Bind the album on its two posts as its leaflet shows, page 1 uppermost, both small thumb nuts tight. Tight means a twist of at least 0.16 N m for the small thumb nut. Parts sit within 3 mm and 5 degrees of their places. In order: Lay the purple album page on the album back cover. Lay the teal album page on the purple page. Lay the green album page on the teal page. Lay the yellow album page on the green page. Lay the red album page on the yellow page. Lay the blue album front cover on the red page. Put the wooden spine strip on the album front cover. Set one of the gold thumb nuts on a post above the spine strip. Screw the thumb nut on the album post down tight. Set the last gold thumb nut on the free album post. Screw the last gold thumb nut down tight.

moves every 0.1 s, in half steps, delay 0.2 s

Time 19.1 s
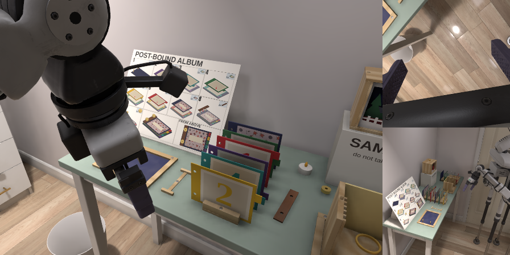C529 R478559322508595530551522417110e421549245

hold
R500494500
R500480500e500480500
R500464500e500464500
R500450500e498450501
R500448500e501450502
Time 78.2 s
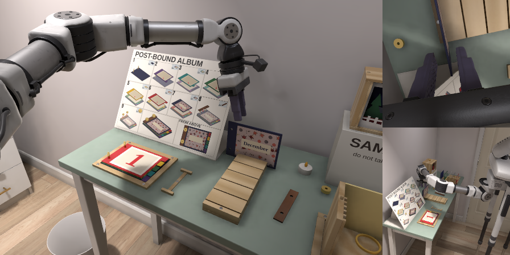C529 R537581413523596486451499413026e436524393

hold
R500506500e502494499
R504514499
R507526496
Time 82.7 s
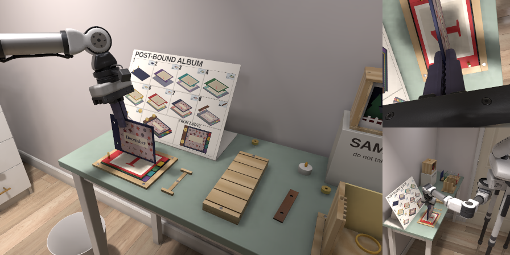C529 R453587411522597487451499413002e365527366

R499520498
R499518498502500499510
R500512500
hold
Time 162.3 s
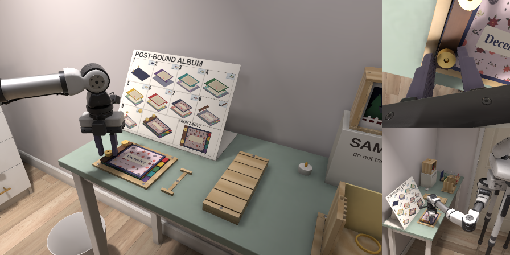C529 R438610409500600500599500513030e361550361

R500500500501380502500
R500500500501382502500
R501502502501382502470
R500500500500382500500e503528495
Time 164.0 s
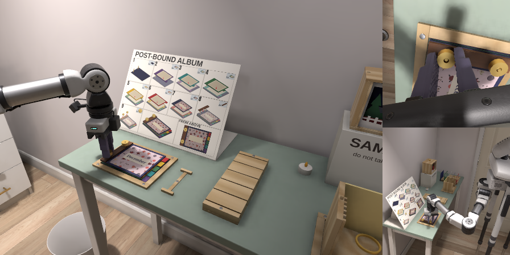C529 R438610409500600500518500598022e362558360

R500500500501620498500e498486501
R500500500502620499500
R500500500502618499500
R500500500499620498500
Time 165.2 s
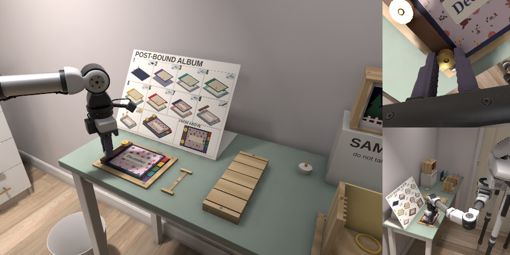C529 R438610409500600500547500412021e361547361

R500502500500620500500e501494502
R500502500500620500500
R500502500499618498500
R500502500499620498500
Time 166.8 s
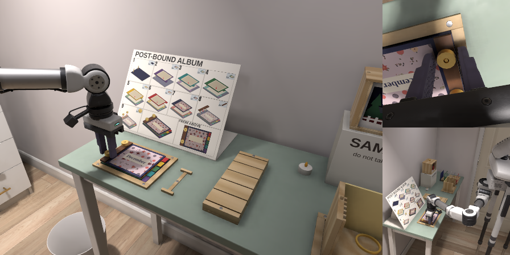C529 R438611409500600500409500542030e361539362

R500500500499380502500e500514500
R500500500499380502500
R501500502500380500500
R500500500501380502500e497512497
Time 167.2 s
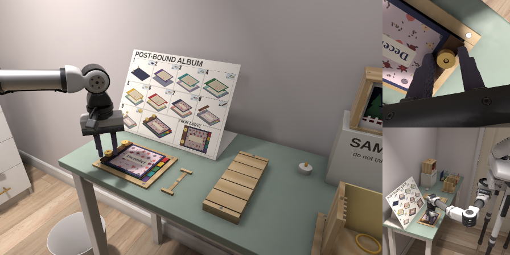C529 R438610409500600500407500462030e361541362

R500500500500382500500
R500500500500382500500
R500502500500380500500
R500500500501380502500e499516498
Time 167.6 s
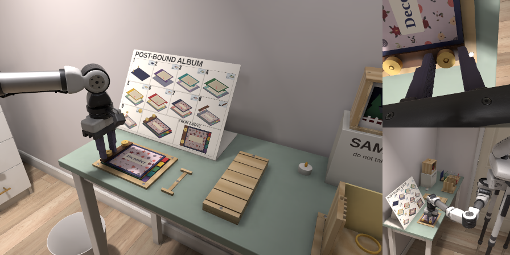C529 R438611409500600500465500407030e361544362

R500500500499380502500
R500500500498382501500
R502500499500382500500
R500500500501380502500
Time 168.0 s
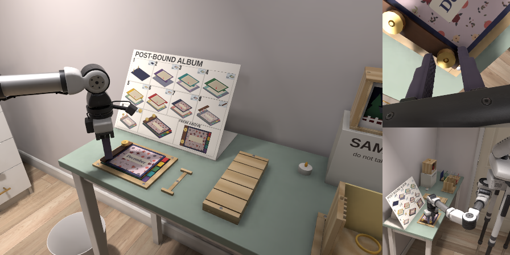C529 R438611409500600500545500411030e361546361

R500500500501380502500e504518501
R501500502499380502500
R500500500500380500500
R500500500500380500500
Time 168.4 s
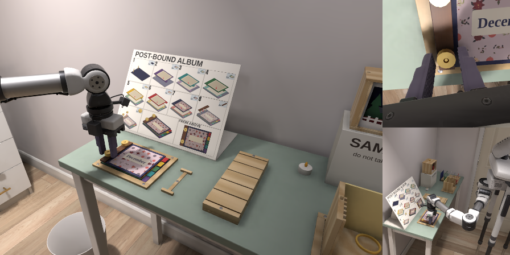C529 R438611409500600500596500472030e361549361

R500500500501386502500e501520498
R500500500499412502500
R500500500500440500500
R500500500500456500500
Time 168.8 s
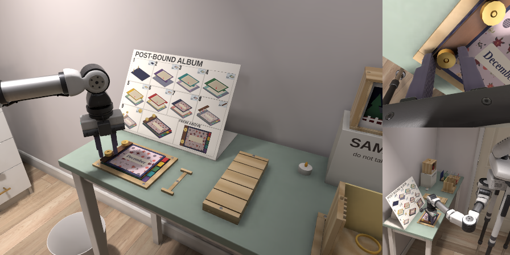C529 R438611409500600500587500549030e361552361

R500500500500460500500
R500500500500462500500
R500500500500456500500
R500500500500430500500
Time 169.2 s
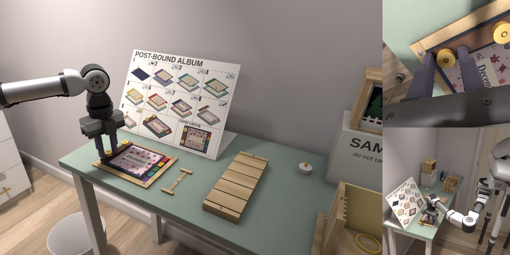C529 R438611409500600500567500574030e361554361

R500500500499402502470e504518501
R500500500499388502500
R502500499500392500500
R500500500500428500500
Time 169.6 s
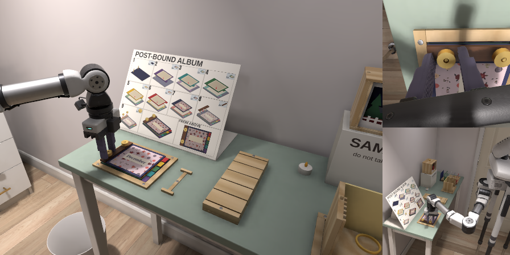C529 R438611409500600500520500598030e361556360

R500500500
R500500500500494500500
hold
hold
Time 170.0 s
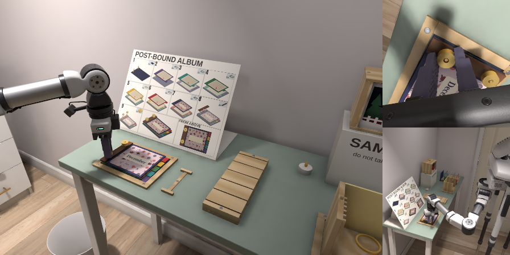C529 R438611409500600500479500598022e362559360

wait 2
R500500500500546500500
R500500500500592500500e499486502
R500500500500618500500
R500500500500620500500
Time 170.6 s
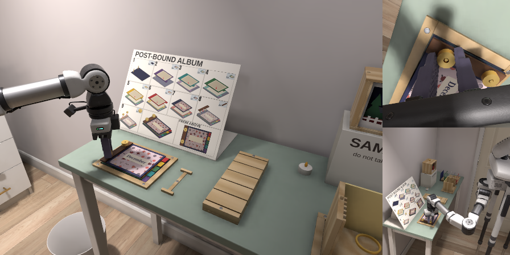C529 R438611409500600500487500599022e362558360

R500500500499620498500
R500500500499620498500
R500500500501618498500
R500500500501620498500e498486501
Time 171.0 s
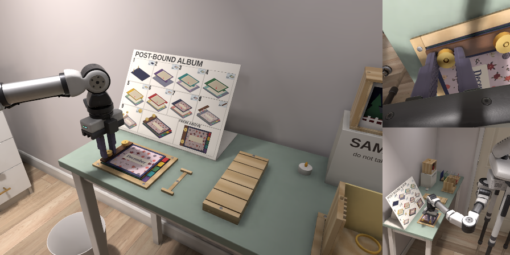C529 R438611409500600500564500577022e361554361

R500500500501620498500
R500500500499620498500
R500500500499618498500
R500500500499620498500
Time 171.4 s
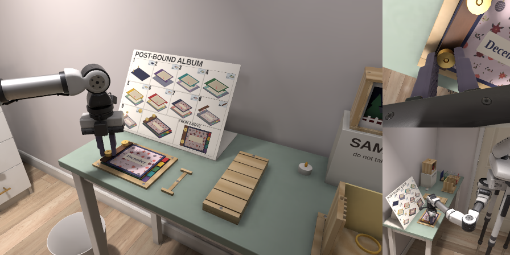C529 R438611409500600500599500515022e361550361

R500500500501620498500e500492500
R500500500501620498500
R500500500499618498500
R500500500499620498500
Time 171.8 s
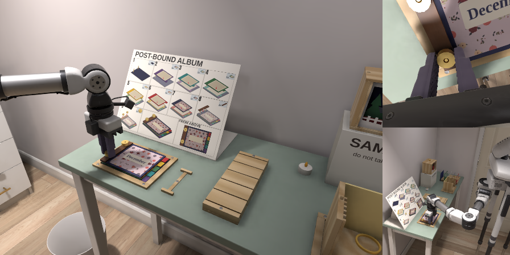C529 R438611410499600500578500438022e361547362

R500500500499620498500
R500500500499620498500e500496500
R500500500500620500500
R500500500499620498500
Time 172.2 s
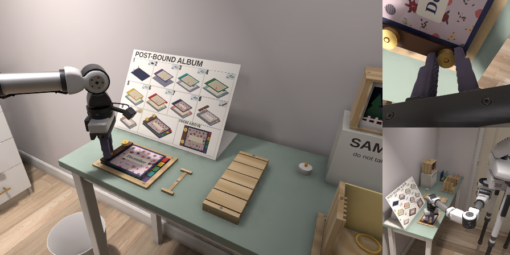C529 R438611410500600500497500400022e361544362

R500500500499620498500
R500500500499618498500
R500500500502618499500
R500500500501620498500
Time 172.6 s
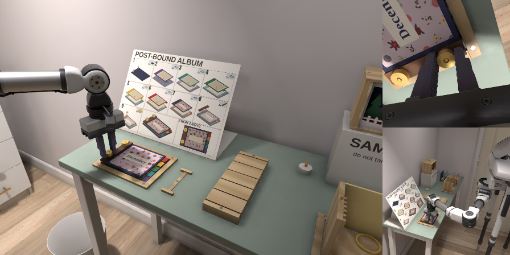C529 R438611410500600500425500434022e361542362

R500500500501620498500e500496500
R500500500499620498510
R500500500499618498508
R500500500501602498500
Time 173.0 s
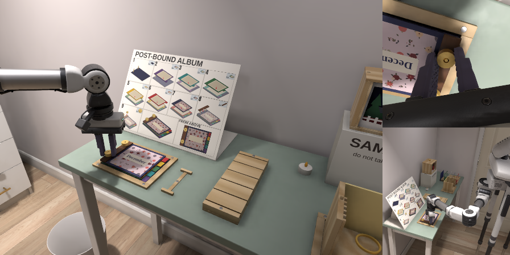C529 R438611410500600500401500510022e361540362

R500500500502526499500
R500500500500442500500e498506501
R500500500498392501500
R500500500500382500500e499514498
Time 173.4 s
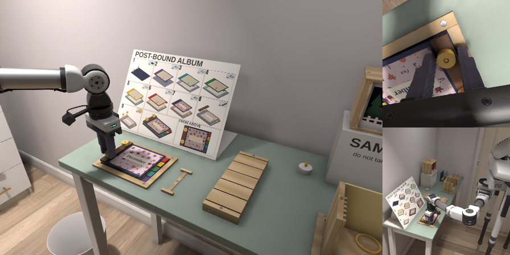C529 R438611410500600500423500564030e361539362

R500502500501380502500
R500500500499380502500
R500500500498380501500e499512498
R500500500500382500500
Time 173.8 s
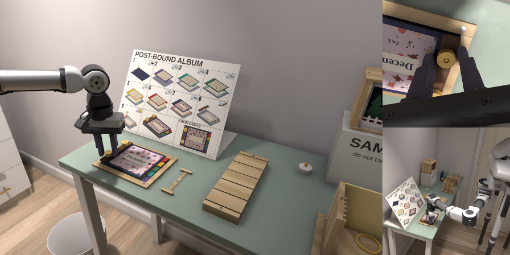C529 R438611410500600500400500503030e361541362

R500500500501380502500
R499502498499380502500
R500500500500380500500
R500500500500382500500e499514498
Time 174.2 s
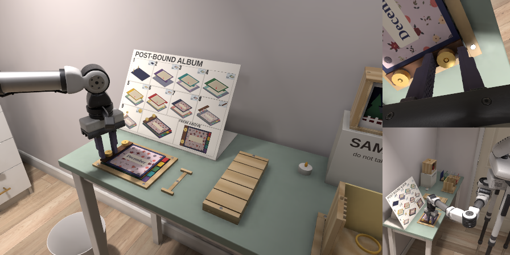C529 R438611410500600500438500422030e361543362

R500498500501382502500
R502500499499380502500e502518501
R500498500501380502500
R500502500500380500500
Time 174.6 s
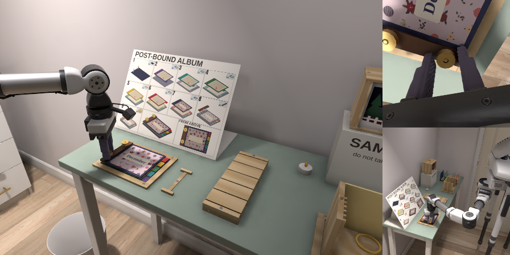C529 R438611409500600500515500401030e361545362

R500500500500382500500
R500500500500380500500e501520498
R500500500501380502500
R500500500499380502500
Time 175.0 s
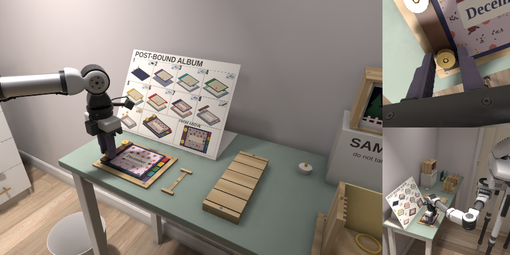C529 R438611409500600500583500444030e361547361

R501500502498382501500
R500500500500382500500e501522496
R500500500501380502500
R500500500501380502500
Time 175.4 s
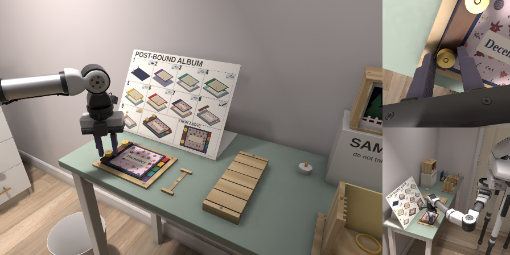C529 R438611409500600500599500513030e361551361

R501500502499380502500
R500500500498382501470e503526497
R500500500500382500500
R500500500501390502500
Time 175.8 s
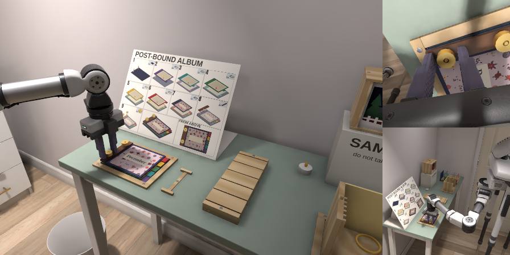C529 R438611410500600500549500587030e361555360

R500500500501428502500
R500500500500470500500
hold
hold
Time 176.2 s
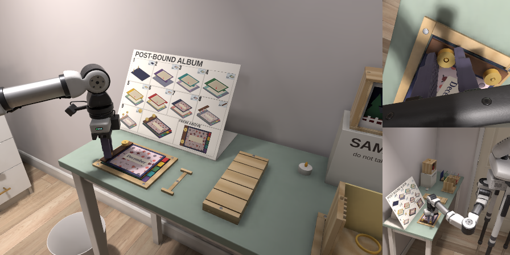C529 R438611410500600500481500598022e362559360

hold
hold
R500502500500546500500
R500502500500592500500
R500502500500618500500
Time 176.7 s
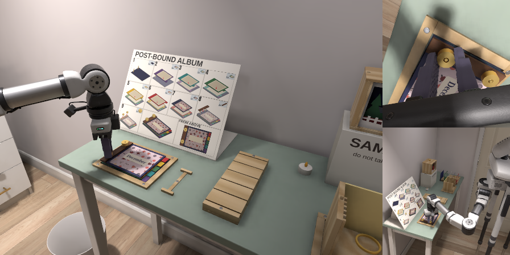C529 R438611410500600500480500598021e362559360

R500502500500618500500e499480504
R500502500500620500500
R500502500499620498500
R500502500499620498500
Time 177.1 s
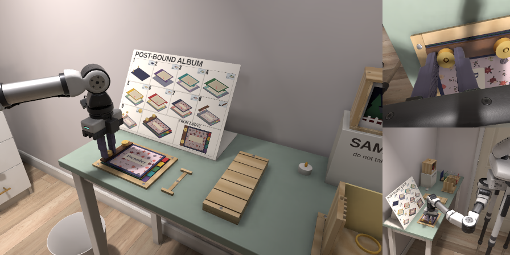C529 R438611410500600500547500588021e361555361

R500502500499618498500e496486499
R500502500501620498500
R500502500501620498500
R500502500501620498500
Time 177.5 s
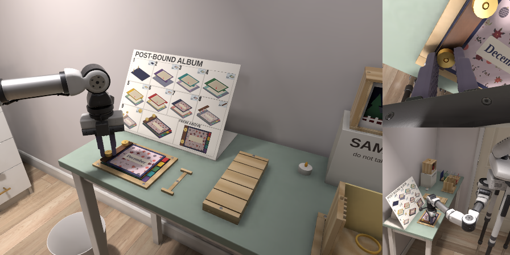C529 R438611410500600499599500516021e361551361

R500502500500618500500e498490501
R500502500500620500500
R500502500499620498500
R500502500499620498500
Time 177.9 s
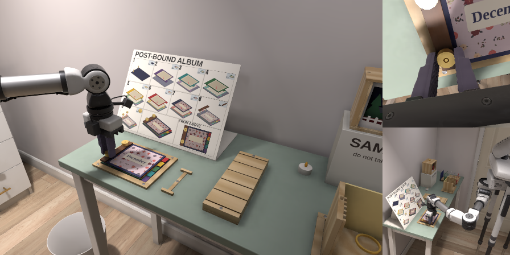C529 R438611410500600500584500446021e361548361

R500502500499618498500
R499502498499620498500
R499502498499620498500e500496500
R499502498499620498500
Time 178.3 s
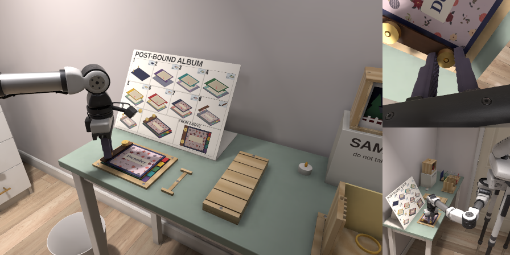C529 R438611410500600500508500400021e361545362

R500502500500618500500
R500502500500618500500
R500502500500620500500
R500502500499620498500
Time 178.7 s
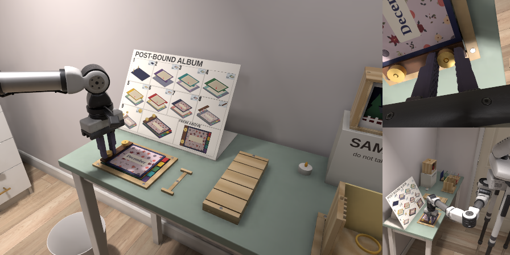C529 R438611410500600500432500426021e361543362

R500502500499620498500e500498500
R500502500499620498500
R500502500501620498510
R499502498501618498509
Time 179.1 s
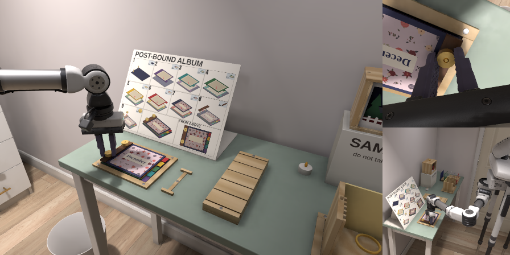C529 R438611410500600500400500500021e361540362

R499502498501602498500
R500500500500526500500
R501498502500442500500e501506502
R501498502501392502500
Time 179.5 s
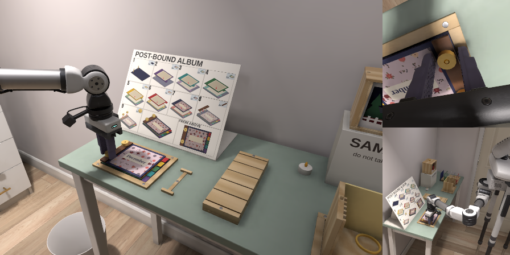C529 R438611409500600500426500567031e361539362

R500500500501380502500
R500500500499380502500e500512500
R500500500498380501500
R500500500500382500500
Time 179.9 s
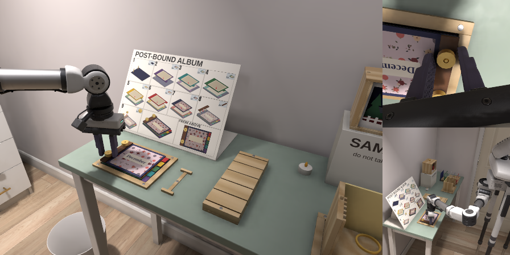C529 R438611409500600500400500503030e361540362

R500502500501382502500
R500500500501380502500
R500500500500380500500e502516499
R500500500500380500500
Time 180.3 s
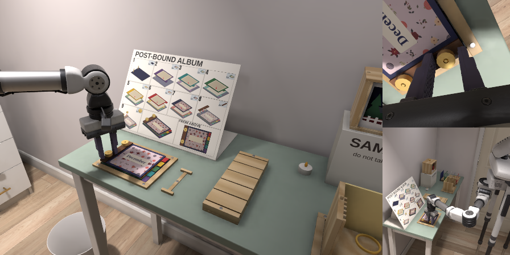C529 R438611409500600500423500437030e361542362

R500500500500380500500
R500500500501380502500
R500500500498382501500e499514498
R500500500498382501500
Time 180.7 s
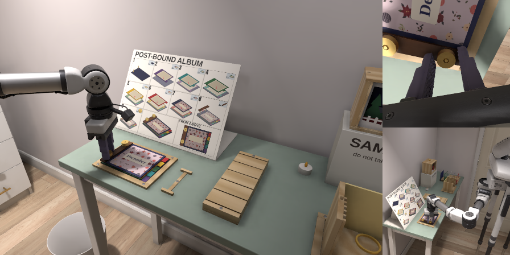C529 R438611410500600500505500400030e361544362

R500500500500380500500e499518496
R500500500501380502500
R500500500501380502500e499520496
R500500500499380502500
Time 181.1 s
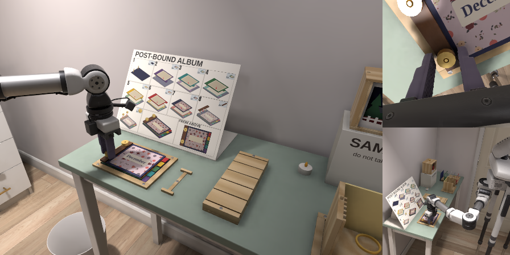C529 R438611409500600500577500436030e361547361

R502500499498382501500
R501500502501382502500
R500500500501380502500e501520498
R500500500501380502500
